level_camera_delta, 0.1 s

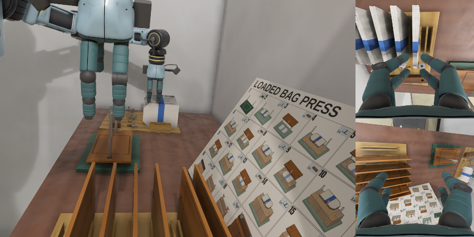R -97 68 386, -7 93 37, -16 -37 91, 106, tips 19 -61 131, 19 61 131, -19 61 131, -19 -61 131. L -74 209 1003, -1 99 10, 10 10 -99, 21, tips 19 19 131, 19 -19 131, -19 -18 131, -19 18 131. Base. Camera 333, 3 27 96, 100 -10 0

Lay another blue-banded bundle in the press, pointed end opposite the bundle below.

R500500500500500500501t500501500i500500500m500500500r500500500 L500526500500499499499t500499500i500500500m500500500r500500500 B500500500
